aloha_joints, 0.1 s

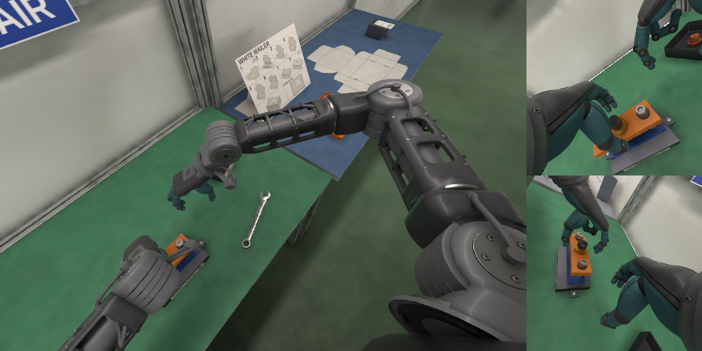R joints 80 58 -90 111 81 -47 0, 523 -159 152, 1 0 -100, 61 79 0, 65, tips 15 7 125, 24 87 126, 6 87 125, -10 40 66. L joints 67 26 -84 113 31 -90 85, 488 -1 124, 2 -1 -100, -100 -1 -2, 67, tips 15 -4 124, 24 -87 125, 7 -86 125, -10 -41 61. Torso joints 400. Base. Camera 204 -55 701, 35 -43 -83, -78 -63 0
[1.169, 0.453, -1.473, 1.968, 0.546, -1.567, 1.484, 0.70, 0.015, -0.004, 0.124, 0.024, -0.087, 0.125, 0.007, -0.086, 0.125, -0.010, -0.041, 0.061, 1.396, 1.019, -1.572, 1.929, 1.422, -0.814, 0.002, 0.67, 0.015, 0.007, 0.125, 0.024, 0.087, 0.126, 0.006, 0.087, 0.125, -0.010, 0.040, 0.066, 0.400, 0.000, 0.000, 0.000]

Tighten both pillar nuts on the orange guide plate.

[1.218, 0.446, -1.449, 1.992, 0.603, -1.621, 1.475, 0.68, 0.015, -0.007, 0.124, 0.024, -0.088, 0.125, 0.007, -0.087, 0.125, -0.010, -0.040, 0.065, 1.410, 1.035, -1.580, 1.906, 1.605, -0.823, -0.266, 0.68, 0.015, 0.007, 0.125, 0.024, 0.086, 0.126, 0.006, 0.087, 0.125, -0.010, 0.040, 0.066, 0.400, 0.000, 0.000, 0.000]
